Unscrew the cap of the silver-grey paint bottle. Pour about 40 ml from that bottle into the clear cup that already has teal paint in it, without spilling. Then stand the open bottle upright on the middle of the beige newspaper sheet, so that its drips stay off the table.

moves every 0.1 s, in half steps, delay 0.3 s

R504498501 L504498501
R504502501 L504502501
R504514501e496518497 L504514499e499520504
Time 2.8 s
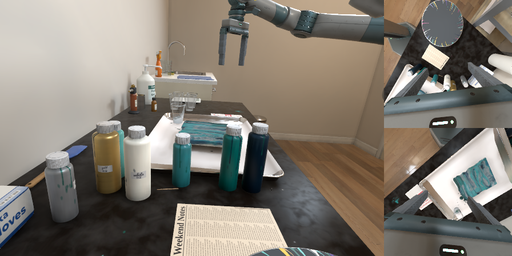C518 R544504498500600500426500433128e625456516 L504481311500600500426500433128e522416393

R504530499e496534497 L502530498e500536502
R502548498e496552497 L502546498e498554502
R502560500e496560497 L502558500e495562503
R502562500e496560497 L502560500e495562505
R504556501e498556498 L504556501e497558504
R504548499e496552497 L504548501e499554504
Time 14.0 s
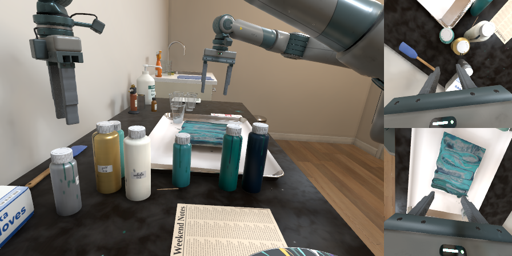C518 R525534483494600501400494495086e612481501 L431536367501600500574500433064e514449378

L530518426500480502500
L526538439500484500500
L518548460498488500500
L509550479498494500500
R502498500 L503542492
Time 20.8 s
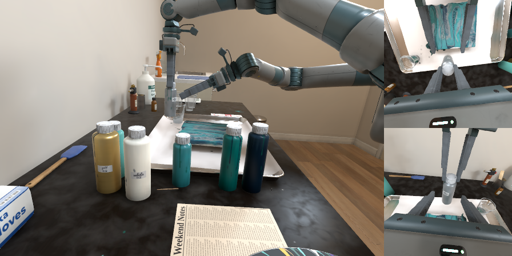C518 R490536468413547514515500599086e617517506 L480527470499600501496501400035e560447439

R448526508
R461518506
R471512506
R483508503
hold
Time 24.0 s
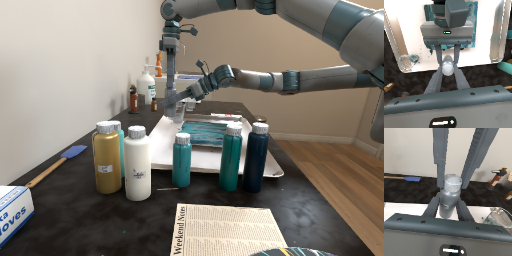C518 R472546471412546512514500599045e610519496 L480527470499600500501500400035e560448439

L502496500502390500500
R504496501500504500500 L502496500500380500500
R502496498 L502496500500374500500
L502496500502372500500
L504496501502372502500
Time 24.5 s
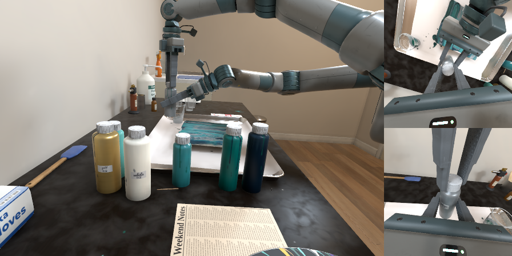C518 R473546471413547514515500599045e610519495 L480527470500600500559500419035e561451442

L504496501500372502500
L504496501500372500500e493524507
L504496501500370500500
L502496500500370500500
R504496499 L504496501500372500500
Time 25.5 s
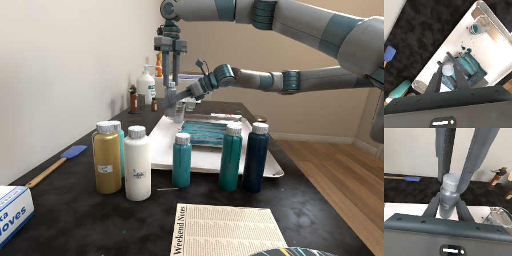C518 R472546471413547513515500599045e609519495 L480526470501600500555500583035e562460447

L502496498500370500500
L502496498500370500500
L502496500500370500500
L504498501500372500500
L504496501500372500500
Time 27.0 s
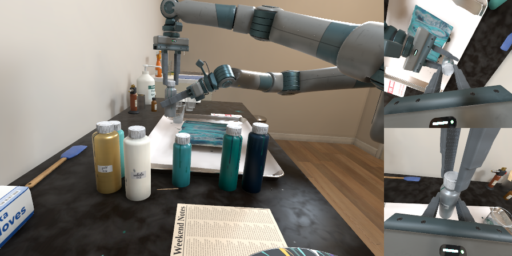C518 R472546471413547514515500599045e610520495 L480525470501600501422501438035e562468449

L502498498
hold
hold
L504484499
L504470499
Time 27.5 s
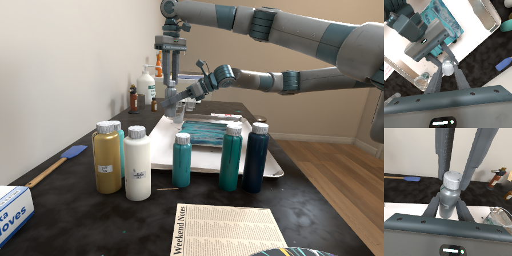C518 R472546471413547514515500599045e610520495 L480525470500600501438501422035e562468450

L502444498
R504498501 L501430496500506500500
R502498511 L489440482500526502500e470468475
R501500522500498500500 L475472464500550500500e468482473
R499504544500496500500 L465514452500566500500e465500478
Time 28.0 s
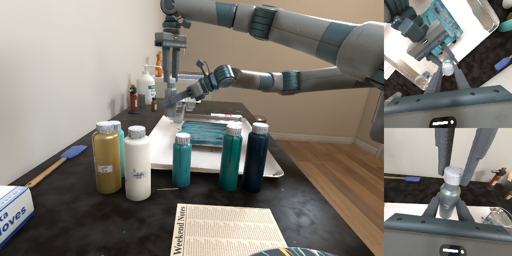C518 R473546471413547514515500599045e610520496 L480520470500600501438501422035e561465448

R498508562498494500500 L460546447500574500500e466518485
R500510577490498500500 L460566447500576502500e467528491
R502510579479504503500 L462572447500578502500e467530491
R502506565471510504500 L462572445500578502500
R502504549465516505500 L462572445500578502500
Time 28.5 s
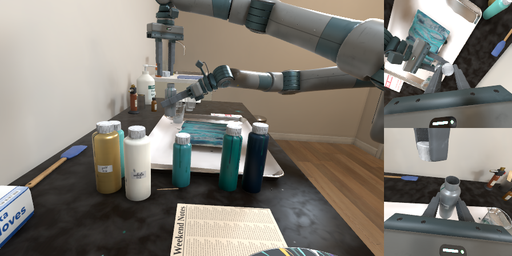C518 R472547479412547511513501599045e612519499 L473519462501600501412501453035e555464444

R503502535463518504500 L460572445502578502500
R502502529461520504500 L460572445502578502500
R502502527461520504500 L460572445500578502500
R502502525461520502500 L460572445500578502500
R503502521461518502500 L462572447500580502500
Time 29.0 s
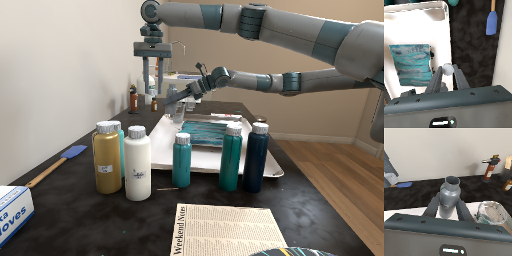C518 R472549491412547508522524595045e615523502 L464535451500600501400500510035e548470442

R503500521461518504500 L460572445500578502500
R503498519461518504500e501510496 L460570445500578502500
R503500519463520504500 L462572447500576502500
R503498517467518503500 L465576452502572502500
R504500515471514502500 L470582457502562502500
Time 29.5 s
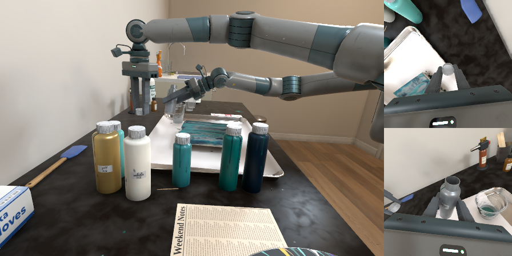C518 R472550497412547507533551579045e616527501 L454552439501600501423500564035e538477436

R502498511478510501500 L482582471500542502500
R503498507486506500500 L492576487e478546484
R504496503492504501500 L500560498
L502544498
L502530498
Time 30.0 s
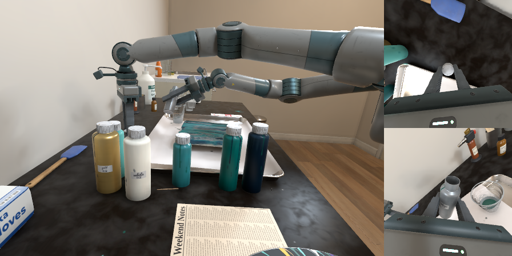C518 R471551500412547506540567562045e616528500 L447570430500600501459499591035e531487431

L504522499
L504514501
hold
hold
hold
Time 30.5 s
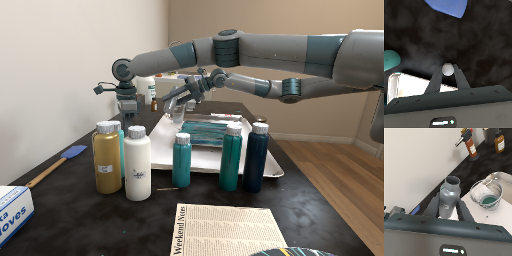C518 R471550500412547506541569560045e616529500 L447579430500600501460500592035e530490431

L502496500
hold
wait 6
L504496499500500500528
R502498500498502500500
R504498503494504501500
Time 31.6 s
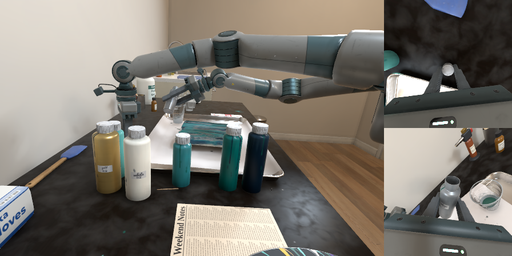C518 R471550500412547506541569560045e616529500 L447579430500600501460499592035e530490430

R503500505488506502500
R505502509482510501500
R504504513475512502500 L502488500
R502504514471516502500 L502476500
R502506514469518503500 L504456499500502500500
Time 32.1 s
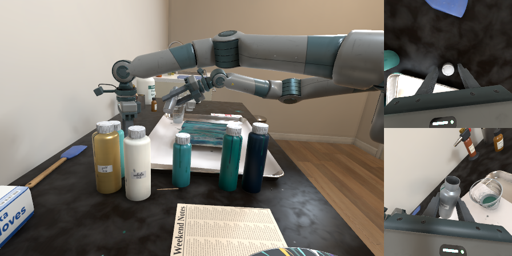C518 R471551501412547506542572556045e616530499 L447579430500600501460500592063e530490430

R500506512467518503500 L509438495500504500500
R500506510465520503500 L516416486500510500500
R499502508463520502500 L524398477500516500500
R499494506463520502500 L532382467500526500500
R497490504465518503500 L541374460500532500500
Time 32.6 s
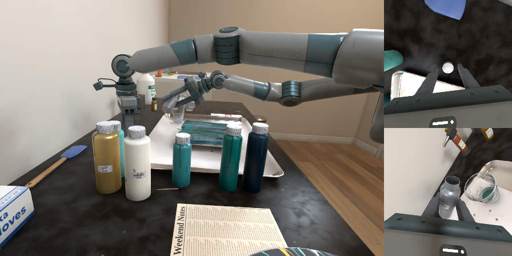C518 R471553504412547506546582533045e615532497 L447572430500600501461499592063e532484431

R497488506465518503500 L546370455498536500500
R497488506467518503500 L548376453498536500500
R499490506471516502500 L541390458498534500500
R499490504475514502500 L534410463498528498500e520440489
R500492502482510501500 L526434474500520498500
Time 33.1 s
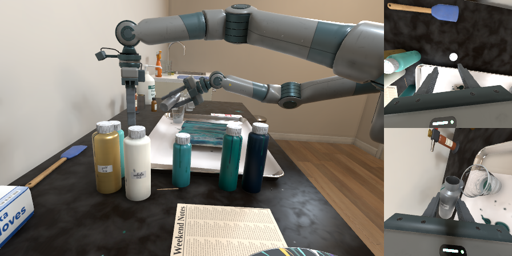C518 R470552506412547506547588503045e613533494 L454547422500600501481499598063e540466433

R502494502488506500500 L519454483500514498500
R502494500494504501500 L513474492
L507486495498504500500
L504494499
hold
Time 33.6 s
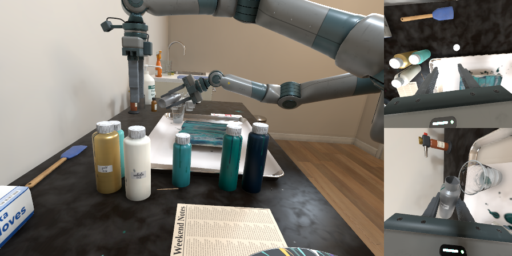C518 R469551507412547506546587485045e612533492 L460530415500600501499499600063e544455432

hold
hold
hold
hold
R506496501
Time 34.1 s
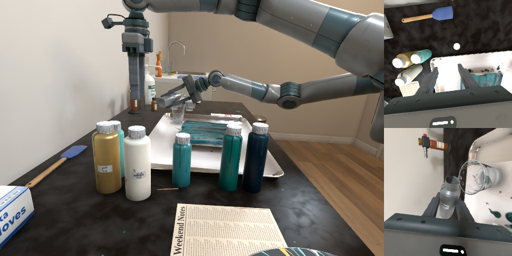C518 R469551507412547506545588484045e612533492 L460530415500600500500500600063e544455432

hold
hold
R504496499
hold
hold
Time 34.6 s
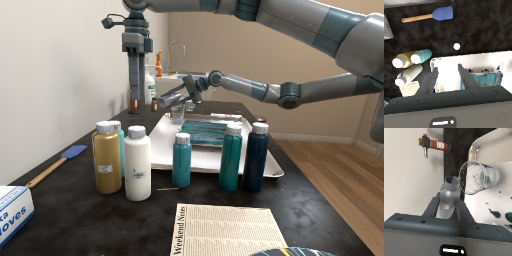C518 R469551507412547506546588484045e612533493 L460530415500600500500500600063e544455432

hold
R504494499498502500500
R502492500494504501500
R502490502488506502500
R500490502482508501500
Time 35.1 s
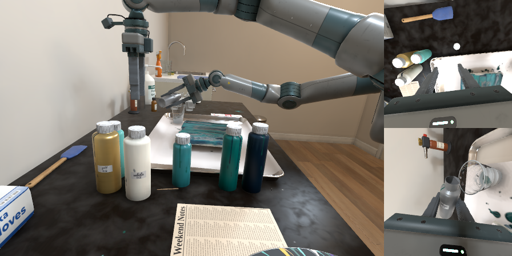C518 R469551507412547506546588484045e612533493 L460530415500600500500500600063e544455432

R502492502482508501500
R502492500486508500500
hold
R502494498
hold
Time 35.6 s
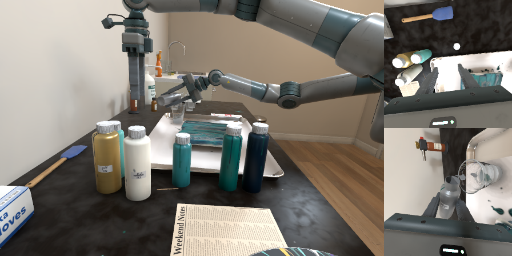C518 R468550507412547506544586473045e611532492 L460530415500600500500500600063e544455432

hold
hold
hold
hold
hold
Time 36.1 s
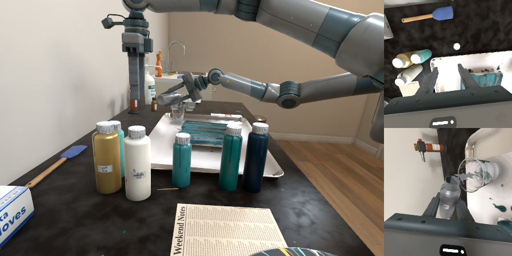C518 R468549507412547506544585471045e611532491 L460530415500600500500500600063e544455432

hold
hold
hold
hold
hold
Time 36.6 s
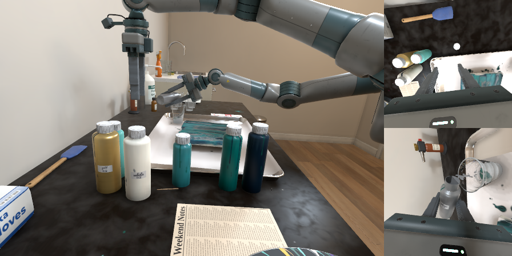C518 R468549507412547506544585471045e611532491 L460530415500600500500500600063e544455432

hold
hold
hold
hold
hold
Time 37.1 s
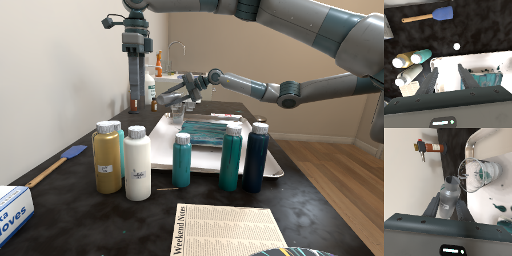C518 R468549507412547506544585471045e611532491 L460530415500600500500500600063e544455432

hold
hold
hold
hold
hold
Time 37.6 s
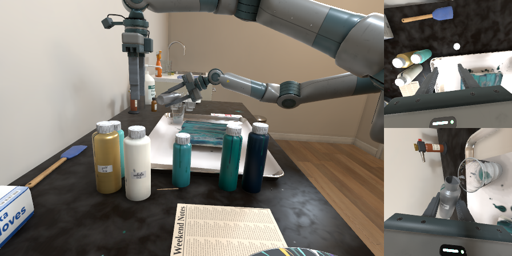C518 R468549507412547506544585471045e611532491 L460530415500600500500500600063e544455432

hold
hold
hold
hold
hold
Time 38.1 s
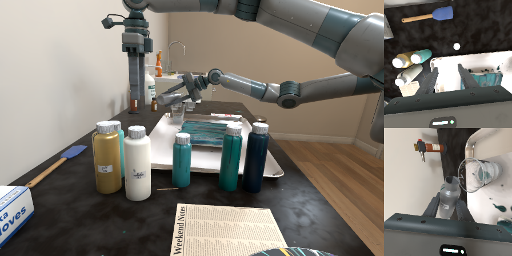C518 R468549507412547506544585471045e611532491 L460530415500600500500500600063e544455432

hold
hold
hold
hold
hold
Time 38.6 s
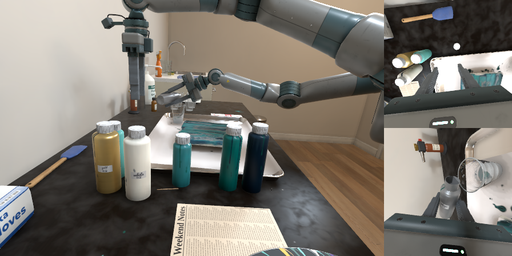C518 R468549507412547506544585471045e611532491 L460530415500600500500500600063e544455432

R506498499504498501500
R507500497508494501500
R509504495516490501500
R509506493524486500500
R511508492535482499500
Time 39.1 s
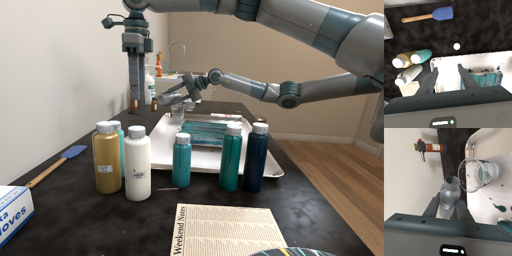C518 R468550507412547506544585472045e611532492 L460530415500600500500500600063e544455432

R511510492541478498500
R513510492545476497500
R513508492547474497500
R514504488547474497500
R512498488547474497500
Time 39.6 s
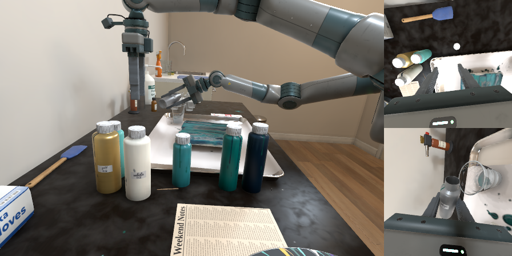C518 R470552506412547506547588497045e614534494 L460530415500600500500500600063e544455432

R511490483547474497500
R509484481545474497500
R507482479541478498500
R507486483535482499500
R504490485524486500500
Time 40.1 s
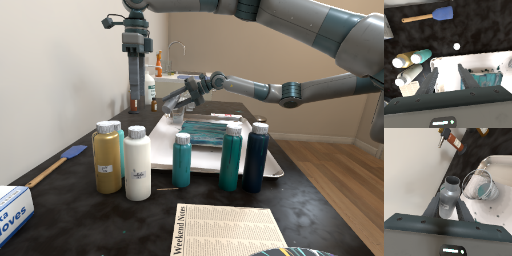C518 R471553503412547506546581537045e616532498 L460530415500600500500500600063e544455432

R504492488516490499500
R503492492508494499500
hold
hold
R504498499
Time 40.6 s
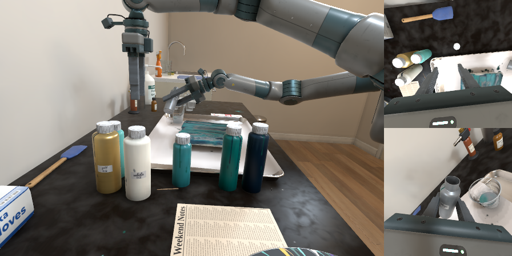C518 R472551500412547505541570559045e616530500 L460530415500600500500500600063e544455432

hold
hold
hold
hold
hold
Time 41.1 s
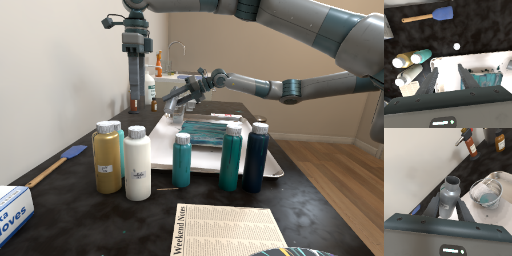C518 R472551500412547505541569559045e616530500 L460530415500600500500500600063e544455432

hold
hold
hold
hold
hold
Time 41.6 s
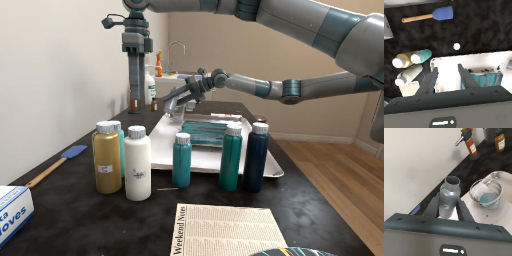C518 R472551500412547505541569559045e616530500 L460530415500600500500500600063e544455432

hold
hold
hold
hold
hold
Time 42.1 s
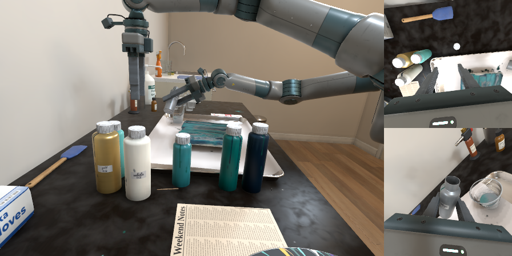C518 R472551500412547505541569559045e616530500 L460530415500600500500500600063e544455432

hold
hold
hold
hold
hold
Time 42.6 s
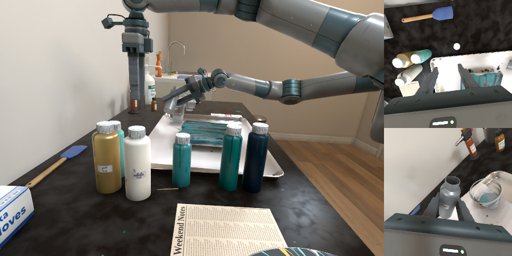C518 R472551500412547505541569559045e616530500 L460530415500600500500500600063e544455432

hold
hold
hold
hold
hold
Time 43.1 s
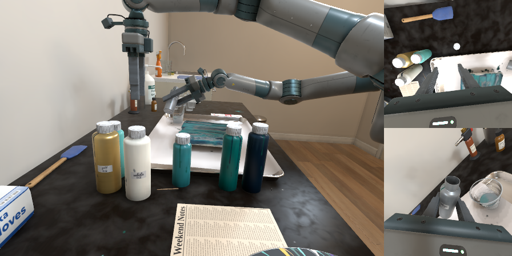C518 R472551500412547505541569559045e616530500 L460530415500600500500500600063e544455432

hold
hold
hold
hold
hold
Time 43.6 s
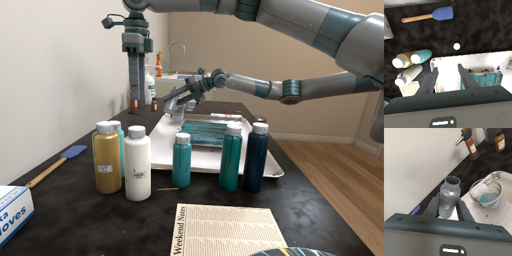C518 R472551500412547505541569559045e616530500 L460530415500600500500500600063e544455432

hold
hold
hold
hold
hold
